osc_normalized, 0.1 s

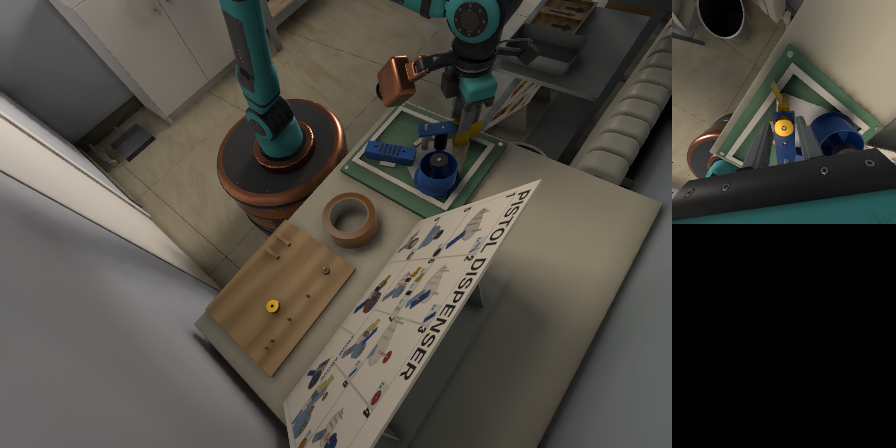R 775 36 91, 0 0 -100, 77 -64 0, 33. Camera 972 -441 605, -43 25 -87, 75 64 -19

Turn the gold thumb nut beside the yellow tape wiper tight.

[0.000, 0.000, 0.000, 0.001, 0.002, 0.329, 0.40]
